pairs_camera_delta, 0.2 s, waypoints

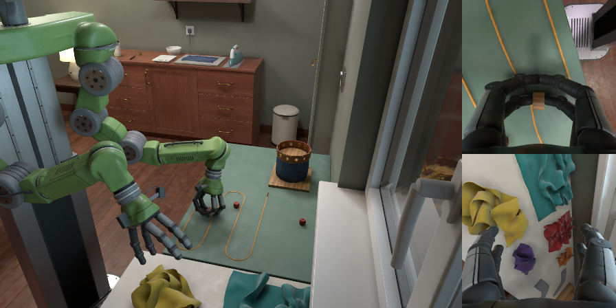R -160 234 828, 48 87 13, 69 -28 -66, 126, tips 18 -74 147, 18 74 147, -18 74 147, -18 -74 147. L -93 225 1298, -18 95 25, -81 -28 51, 0, tips 18 6 132, 18 -5 133, -18 -15 130, -18 14 130. Base. Camera 1638, 0 -87 -49

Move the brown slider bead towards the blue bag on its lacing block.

R: rotation rx=+0.0 ry=+0.0 rz=+0.1 thumb thumb_x=+0 thumb_y=+0 thumb_z=+0 index index_x=+0 index_y=+0 index_z=+0 middle middle_x=+0 middle_y=+0 middle_z=+0 ring ring_x=+0 ring_y=+0 ring_z=+0 | L: position x=+0 y=-6 z=-4 thumb thumb_x=+0 thumb_y=-7 thumb_z=-5 index index_x=+0 index_y=+13 index_z=-8 middle middle_x=+0 middle_y=+9 middle_z=-4 ring ring_x=+0 ring_y=-9 ring_z=-4 | base forward=+0 left=+0 turn_left=+0.0
